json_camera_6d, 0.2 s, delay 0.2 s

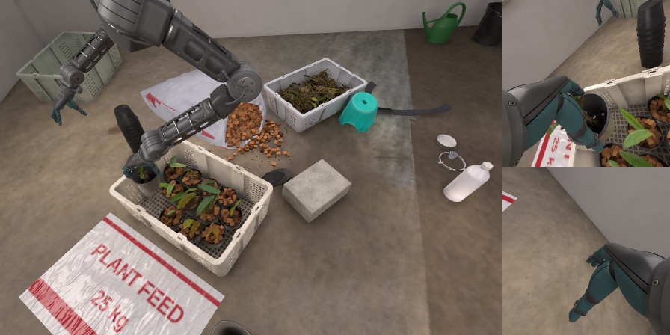R -882 -244 1249, 0 61 79, -83 44 -34, 96, tips 15 -12 123, 21 106 124, 4 106 125, -13 107 122. L -419 22 1002, 0 62 79, 99 9 -6, 94, tips 15 10 124, 21 -100 126, 4 -100 125, -12 -94 121. Base. Camera 1130, 0 -61 -79
{"right": {"position": [-0.882, -0.244, 1.249], "rotation": [0.557, 0.658, -0.507, -0.831, 0.441, -0.339], "gripper": 0.096, "thumb": [0.015, -0.012, 0.123], "index": [0.021, 0.106, 0.124], "middle": [0.004, 0.106, 0.125], "ring": [-0.013, 0.107, 0.122]}, "left": {"position": [-0.419, 0.022, 1.002], "rotation": [0.108, -0.783, 0.612, 0.994, 0.088, -0.063], "gripper": 0.094, "thumb": [0.015, 0.010, 0.124], "index": [0.021, -0.100, 0.126], "middle": [0.004, -0.100, 0.125], "ring": [-0.012, -0.094, 0.121]}, "base": [0.000, 0.000, 0.000]}

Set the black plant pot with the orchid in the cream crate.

{"right": {"position": [-0.881, -0.243, 1.249], "rotation": [0.556, 0.659, -0.507, -0.831, 0.441, -0.339], "gripper": 0.096, "thumb": [0.015, -0.012, 0.123], "index": [0.021, 0.106, 0.124], "middle": [0.004, 0.106, 0.125], "ring": [-0.013, 0.107, 0.122]}, "left": {"position": [-0.418, 0.023, 1.001], "rotation": [0.108, -0.783, 0.612, 0.994, 0.089, -0.062], "gripper": 0.080, "thumb": [0.015, 0.006, 0.125], "index": [0.021, -0.096, 0.126], "middle": [0.004, -0.099, 0.125], "ring": [-0.012, -0.093, 0.122]}, "base": [0.019, -0.011, -0.097]}
